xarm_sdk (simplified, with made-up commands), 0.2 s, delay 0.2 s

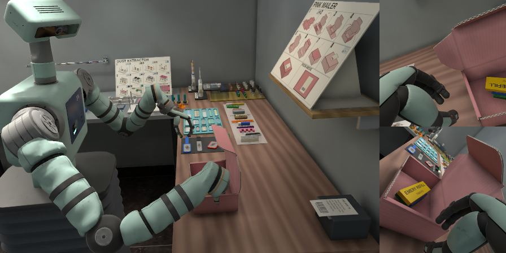R 519 -169 104, 6 22 -97, 41 88 23, 31, tips 13 18 104, 18 61 106, 4 61 105. L 439 148 175, 4 -36 -93, -96 -26 6, 21, tips 13 -25 104, 17 -59 105, 3 -59 105. Base. Camera 381 -956 688, 7 92 -40, 99 -10 -6
right.set_servo_cartesian([518.6, -169.5, 104.0, 167.0, -2.2, 155.5])
right.set_gripper_position(322)
right.move_thumb(13.1, 17.6, 104.3)
right.move_index(18.3, 60.8, 105.6)
right.move_middle(4.0, 60.7, 104.9)
left.set_servo_cartesian([439.2, 148.4, 175.4, 176.6, -20.9, -73.6])
left.set_gripper_position(221)
left.move_thumb(13.3, -25.5, 103.6)
left.move_index(17.4, -58.8, 104.7)
left.move_middle(3.4, -59.1, 104.7)
base.move(0.0, 0.0, 0.0)

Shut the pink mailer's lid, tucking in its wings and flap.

right.set_servo_cartesian([547.9, -209.6, 119.7, 165.1, -20.3, 132.7])
right.set_gripper_position(326)
right.move_thumb(13.0, 17.7, 104.3)
right.move_index(18.2, 60.8, 105.6)
right.move_middle(4.0, 60.8, 104.9)
left.set_servo_cartesian([544.2, 184.2, 197.2, 171.3, -40.2, -80.5])
left.set_gripper_position(318)
left.move_thumb(12.2, -17.8, 104.0)
left.move_index(17.9, -61.2, 105.1)
left.move_middle(3.4, -60.1, 105.2)
base.move(-0.1, -0.1, 0.0)
